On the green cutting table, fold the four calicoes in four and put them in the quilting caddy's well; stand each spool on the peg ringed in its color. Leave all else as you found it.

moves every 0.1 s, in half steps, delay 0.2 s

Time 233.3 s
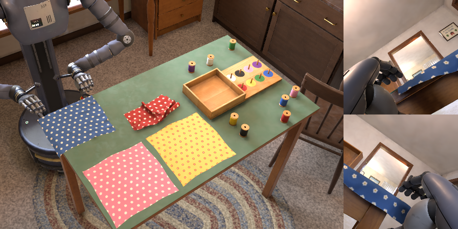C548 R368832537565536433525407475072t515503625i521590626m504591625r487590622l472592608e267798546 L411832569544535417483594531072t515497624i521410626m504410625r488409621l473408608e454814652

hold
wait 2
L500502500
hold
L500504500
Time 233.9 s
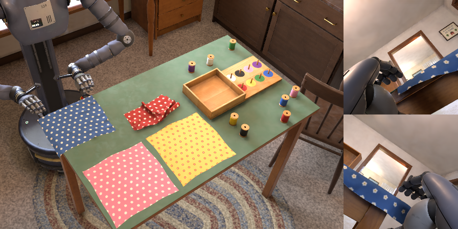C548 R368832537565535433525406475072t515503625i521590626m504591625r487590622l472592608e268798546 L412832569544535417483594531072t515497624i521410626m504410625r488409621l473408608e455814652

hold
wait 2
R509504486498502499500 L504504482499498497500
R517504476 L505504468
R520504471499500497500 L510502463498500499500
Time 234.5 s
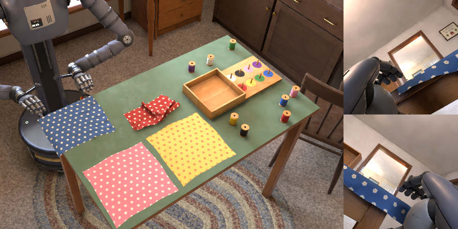C548 R368832537565535433525406475072t515503625i521590626m504591625r487590622l472592608e268798546 L411832569544535417483594531072t515497624i521410626m504410625r488409621l473408608e455814652

R521502469 L517502468
R523502470 L520502473e508490490
R522500472 L519502477
R516498478 L511498487
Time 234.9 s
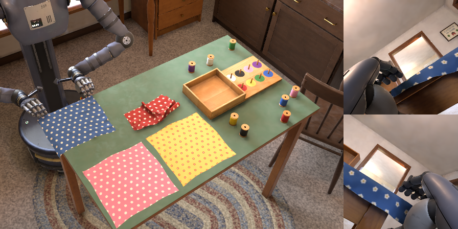C548 R372832531565534432523406476072t515503625i521590626m504591625r487590622l472592608e271799545 L413832563545534417484594530072t515497624i521410626m504410625r488409621l473408608e454814649

R509496486t500502500i500498500m500497500r500498499l500498501 L501496496t500497500i500502500m500502500r500502500l500502501
R501494498 L497494503t500493500
R496494505t500504500m500495500r500496500l500496501 L499494502t500496500i500502500m500503500r500503500l500503501
R495494509i500498500m500497500 L502496501t500494500i500502500r500504500l500503501
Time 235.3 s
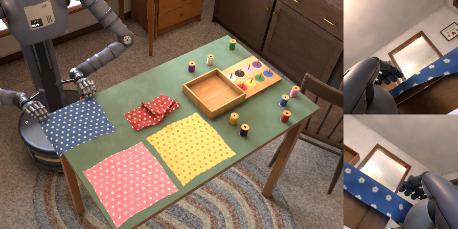C548 R375831527566534432523406476071t515504625i521590626m504590625r487590622l472592608e272799544 L416831560545534417484594530071t515496624i521411626m504410625r488410621l473408608e455812647

R495496509t500504500i500498500m500496500r500496500l500496500 L500496500t501487500i500507500m500505500r500505500l500505500
R496496507t500504500i500498500m500497500r500497500 L500494500t500498500i500504500
R496494505i500497500m500495500r500495500l500496500 L500494500t500497500m500502500r500505500l500504499
R497494501t500504500l500497500 L500494500t500489498i500506499m500505499l500502500
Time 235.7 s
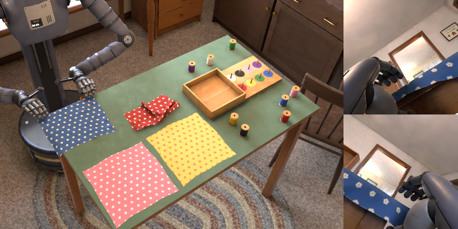C548 R374829529565534432523406476064t515508625i521587626m504585625r487586622l473587609e271798544 L415829561545534417484594530059t515488624i521414626m504414625r488414621l473413610e455812648

R500496500t500504500i500494500m500495500r500495500l500495500 L500496500t500498500i500505500m500505500r500505500l500504500
R500496500t500504500i500497500l500497500 L500496500m500505500
R500494500t500504500i500494500m500495500r500496500l500496500 L500494500t500498500i500502500m500501500r500505500l500505500
R500494500t500504500m500497500r500497500 L500494500t501486498i500507499m500502500l500503500
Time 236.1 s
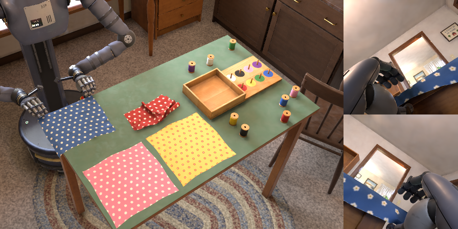C548 R373827530565534432523406476056t515512625i521585626m504581626r487581622l473583609e270797544 L415827561545534417484594530046t515480624i521420625m504418625r488419621l473417609e456811648

R500494500t500504500i500495500m500496500r500495500l500495500 L500494500t500497500i500505500m500505500r500505500l500504500
R500494500t500504500i500494500m500497500 L500494500
R500494500i500497499m500499499r500494500l500494500 L500494500t499503501i500503500m500504500r500504500l500505500
R500494500t500513498i500492499m500496499r500494500l500495500 L500496500m500504500
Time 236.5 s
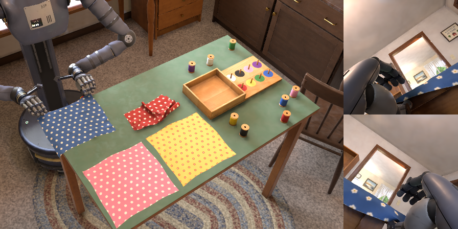C548 R373825530565534432523406476045t515517625i521578626m504575625r487576622l473578609e269796544 L415825561545534417484594530034t516473623i521427625m504423625r488425621l473423609e456811648

R500494500t500505500m500495500r500496500l500496500 L501496498t500494499i500503500m500501500r500504500l500505500
R500496500t500504500i500496500 L501494498t500498500m500502500
R501496498t500502500i500496500m500496500r500497500l500497500 L500494500t500497500r500504500l500504500
R501494498i500499500m500499500r500496500l500495500 L500494500t501489498i500506499m500504500r500504500
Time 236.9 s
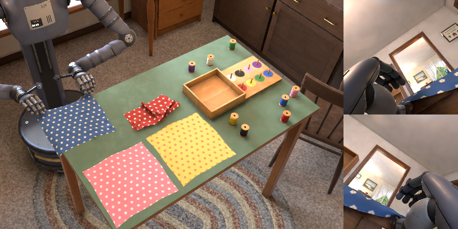C548 R372823530565534432523406476029t515526624i521570625m504571625r488569622l472571609e268795544 L415823562545534417484594530032t515476624i520430625m504428625r488429621l472428609e457811648

R500494500t501511497i500495499m500498499r500495500 L502494501t500497500i501504500m500504500r500505500l500505500e503496499
R500494500t500503500i500496500m500496500l500497500 L502496501t500498500i501504500m500504500
R500496500r500496500l500496500 L500496500t499501501i500503500m500504500r500505500l500505500
Rt499499502i500498501m500496501 L501500496i500504500m500504500
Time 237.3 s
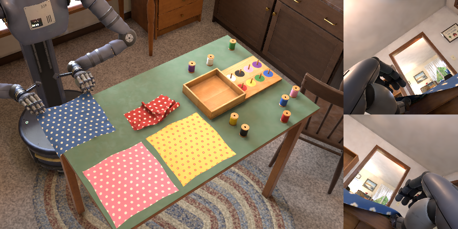C548 R372822531565534432523406476024t515528624i521567625m504568625r488566622l472567609e267795544 L414822562545534417484594530022t516469623i521433625m504431625r488434621l472432609e457810648

R503502497t499501501i500496500m500496500r500495500l500495500 L505502491t500498500i500504500m500504500r500505500l500505500
R504506495t500503500i500495500m500495500 L508506488t500497500i500503500m500504500
R503510497t500505500i500495500m500495500r500494500l500495500e499496497 L508508488i500504500m500504500r500505500l500505500
R501510498t500505500i500495500m500495500r500494500l500495500 L506510494t500497500i500504500m500504500r500505500l500505500
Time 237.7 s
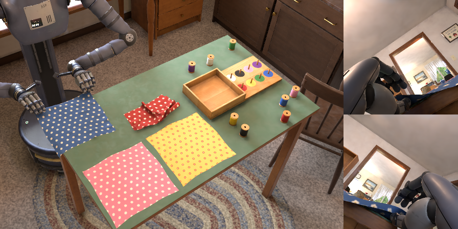C548 R372820531565534432523406476016t515531625i521562625m504562625r488560622l472562609e267794544 L415821562545534417484594530017t515469624i521438625m504436625r488440622l472438609e458809648

R501510498t500504500i500495500m500495500r500494500l500495500 L503510499t500497500i500504500m500504500r500505500l500505500
R500508500t500505500i500495500m500495500r500494500l501495500 L500508500i500504500m500505500r500505500l500505500
Rt500505500i500495500m500495500r500494500l501495500 Lt500497500i500504500m500505500r500505500l500505500
Rt500505500i500495500m500495500l500495500 Lt500497500i500504500m500505500r500505500l501505500
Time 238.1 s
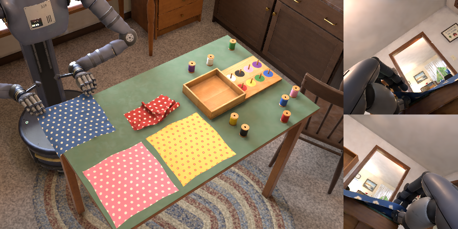C548 R372822530565534432523406476004t515536624i521556625m504556625r487553622l472556609e268794543 L416822561545534417484594530008t515465624i521443625m504441625r488446622l472444609e458809648

Rt500506500i500494499m500495500l500496500 Lt500497500i500504500m500505500r500505500l501504500
Rt500507499m500495499 Lt500497500i500505500m500505500
Rt500507499m500496499 Lt500497500i500505499m500505500
Rt501516494i499491496m500495497 Lt500496500i500505499m500505500
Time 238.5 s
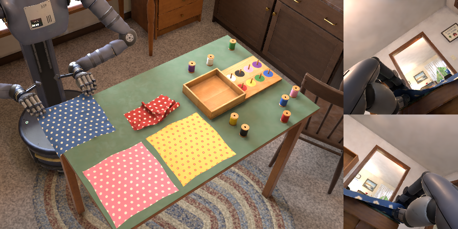C548 R372822530565534432523406476000t515539625i521552626m504551626r487547622l472550609e268794543 L416822561545534417484594530000t515462624i521447625m504447625r488452622l472450609e458809648

Rt503527488i498485493m501492495 Lt500495500
R502504501t505535482i497480491m501490494 Lt500494500i499502500
Lt500493499i499503499
Lt501483494i498510496m501505497
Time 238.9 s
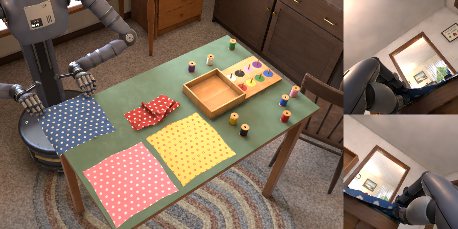C548 R372822531565534432523406476000t514541625i521551625m504550626r487547622l472549609e268794543 L416822561545534417484594530000t515462625i522449626m504452626r488453622l473451609e458809648

Rt506532484i497483492 Lt503472487i498517493m501508495
Lt504466483i498520491m501510494
hold
hold
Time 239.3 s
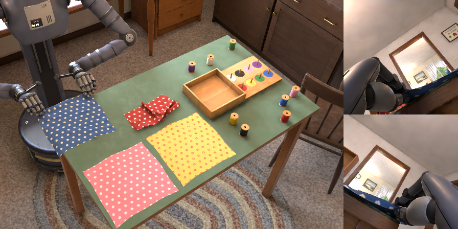C548 R372822531565534432523406476000t513543624i522548625m503550626r487547622l472549609e268794543 L416822561545534417484594530000t515460625i521450625m504452626r488453622l473451609e458809648

hold
hold
hold
hold
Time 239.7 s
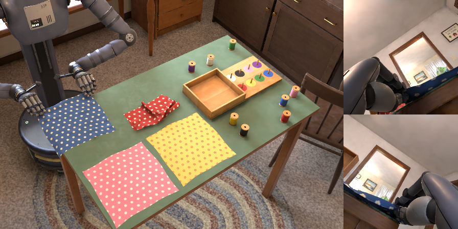C548 R372822531565534432523406476000t513543624i522548625m503550626r487547622l472549609e268794543 L416822561545534417484594530000t514458625i521449626m504453626r488453622l473451609e458809648

hold
hold
hold
hold
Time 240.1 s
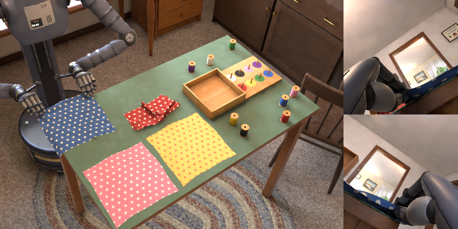C548 R372822531565534432523406476000t513543624i522548625m503550626r487547622l472549609e268794543 L416822561545534417484594530000t514458624i521450626m504452626r488453622l473451609e458809648

hold
hold
hold
hold
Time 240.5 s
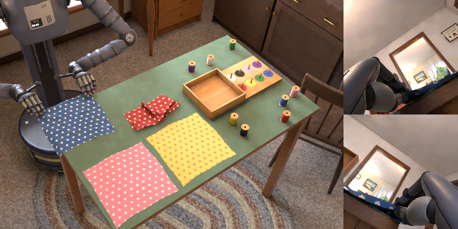C548 R372822531565534432523406476000t513543624i522548625m503550626r487547622l472549609e268794543 L416822561545534417484594530000t514458624i521450626m504452626r488454622l473451609e458809648

hold
hold
hold
hold
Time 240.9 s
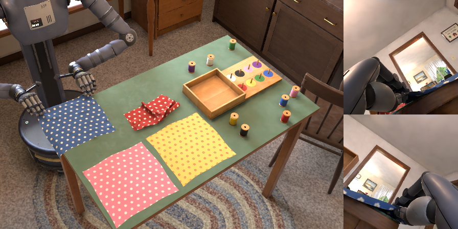C548 R372822531565534432523406476000t513543624i522548625m503550626r487547622l472549609e268794543 L416822561545534417484594530000t513457624i521450626m504452626r488454622l473451609e458809648

hold
hold
hold
hold
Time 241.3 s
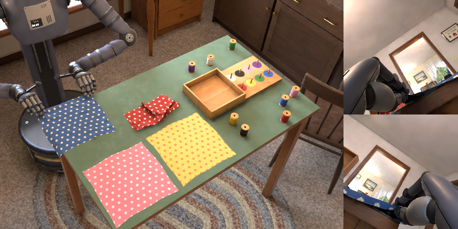C548 R372822531565534432523406476000t513543624i522548625m503550626r487547622l472549609e268794543 L416822561545534417484594530000t513457624i521450626m504452626r488454622l473451609e458809648

hold
hold
Lt506472485
hold
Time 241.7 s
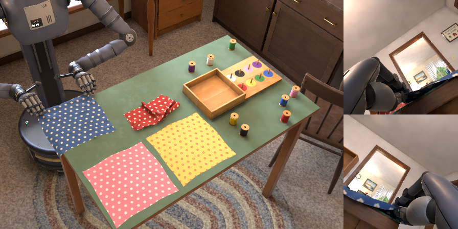C548 R372822531565534432523406476000t513543624i522548625m503550626r487547622l472549609e268794543 L416822561545534417484594530000t513455624i521450626m504451626r488454622l473451609e458809648

hold
hold
hold
hold
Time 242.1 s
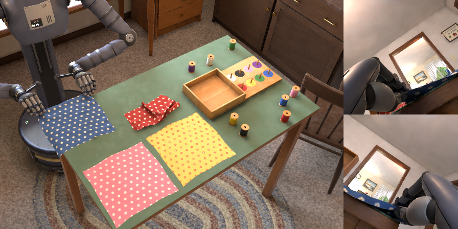C548 R372822531565534432523406476000t513543624i522548625m503550626r487547622l472549609e268794543 L416822561545534417484594530000t513455623i521450626m504451626r488454622l473451609e458809648

hold
hold
hold
hold
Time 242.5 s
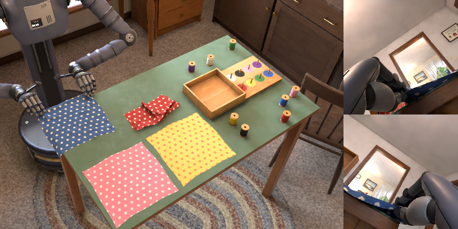C548 R372822531565534432523406476000t513543624i522548625m503550626r487547622l472549609e268794543 L416822561545534417484594530000t513455623i521450626m504451627r488454622l473451609e458809648

hold
hold
Lt506473486
hold
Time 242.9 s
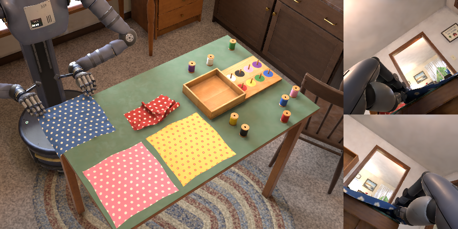C548 R372822531565534432523406476000t513543624i522548625m503550626r487547622l472549609e268794543 L416822561545534417484594530000t513455623i521450626m504450627r488454622l473451609e458809648

hold
hold
hold
hold
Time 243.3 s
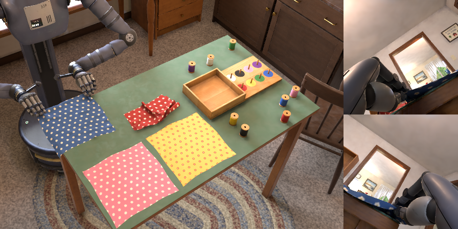C548 R372822531565534432523406476000t513543624i522548625m503550626r487547622l472549609e268794543 L416822561545534417484594530000t512454623i521450626m504450627r488454622l473451609e458809648

Lm501513493
R503502499501500503500 L501502498502500501500
R503498497508500507500 L501498496509500505500
R504492495515500512500 L504492493516500510500
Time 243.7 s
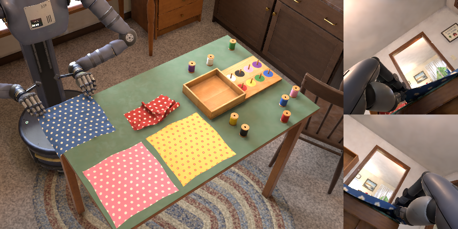C548 R372822531565534432523406476000t513543624i522548625m503550626r487547622l472549609e268794543 L416822561545534417484594530000t512454623i521450625m504449628r488454622l473451609e458809648

R504488493517500512500 L507488492519502513500
R505486491516500514500 L508486490519502513500
R508482488516500514500 L508484488520500511500e513484494
R509480486518500515500 L509482486520500511500
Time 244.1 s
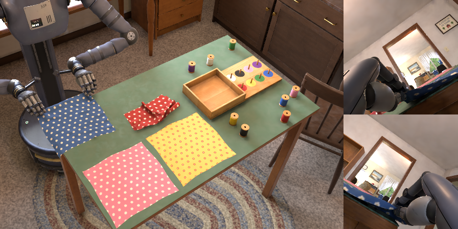C548 R372820530562545436531411466000t513543624i522548625m503550626r487547622l472549609e266791542 L416820560541546421478589540000t512454623i521450625m505448628r488454622l473451609e460808648

R510478484519500513500 L510480484517500512500
R512478483517500512500 L513478481517500512500
R515478482516500514500 L513476479520502511500
R516478478518500515500 L514478477520502511500
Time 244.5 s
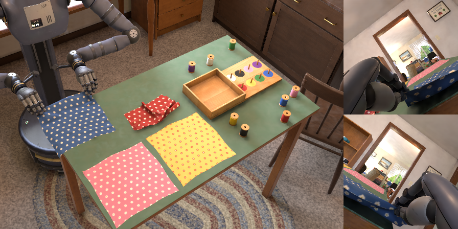C548 R374816528557559443539420455000t513544624i522548625m503551626r487547622l472549609e264786540 L418816557537559428470580551000t512454623i521450625m505448628r488454622l473451609e462804647

R515478475518500515500 L517480476519500513500
R515480475516500514500 L517480474519500513500e512474479
R517482476517500512500 L515480474519502513500
R517486474519500513500 L516482472518502510500
